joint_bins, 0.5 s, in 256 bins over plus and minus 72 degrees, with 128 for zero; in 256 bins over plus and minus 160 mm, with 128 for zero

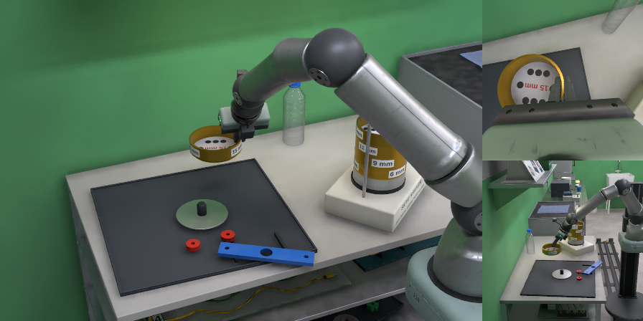R joints 29 43 -44 99 18 20 26, 287 -591 904, -9 -57 -82, -99 14 1, 5. Torso joints 467. Camera 820 860 1761, -30 -81 -51, -93 36 -2

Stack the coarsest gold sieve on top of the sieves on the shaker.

126 106 116 152 121 124 122 0 128
